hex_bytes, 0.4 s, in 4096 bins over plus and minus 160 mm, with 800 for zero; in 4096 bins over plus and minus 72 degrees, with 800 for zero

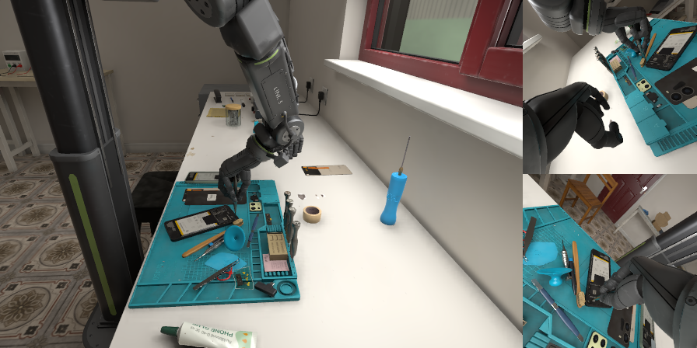R -54 352 579, -3 100 7, -100 -3 -6, 1, tips 13 30 105, 19 40 105, 5 47 106, -8 35 52, -18 33 47. L 65 335 743, -6 100 0, -19 -1 98, 14, tips 14 -21 91, 14 -59 92, 5 -37 63, -8 -33 55, -18 -33 50. Base. Camera 1180, 1 45 89, 100 -2 0

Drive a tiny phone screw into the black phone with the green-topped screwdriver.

7ED7FF7BC800800800FFF800800800800800800800800800800800800800800800800800800800800800D2C800800800800800800800800800800800800800800800800800800
